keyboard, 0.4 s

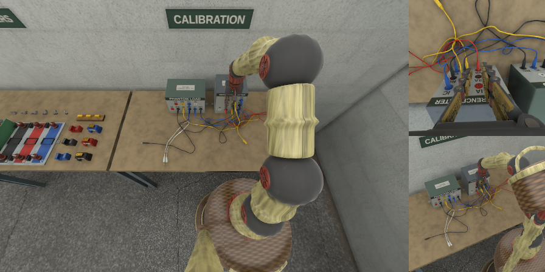R 156 745 617, 0 100 9, -100 0 2, 22. Base. Camera 925, 0 88 47, 100 0 0

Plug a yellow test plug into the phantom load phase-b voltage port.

> d28 r12 s49 k1 e33 j1 z13
